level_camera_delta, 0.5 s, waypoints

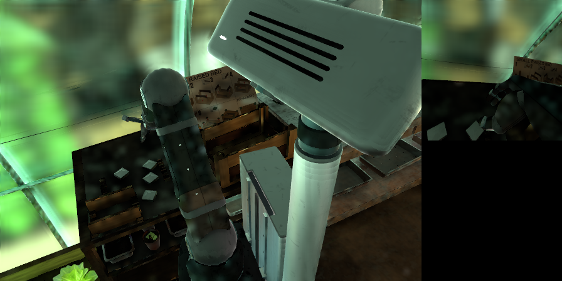R -329 708 969, -46 89 10, 13 -4 99, 35, tips 15 22 124, 24 72 126, 7 72 125. Base. Camera 908, -6 62 78, 100 10 0

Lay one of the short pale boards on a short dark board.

R499500500500500500501t500500500i500500500m500500500 B440491668
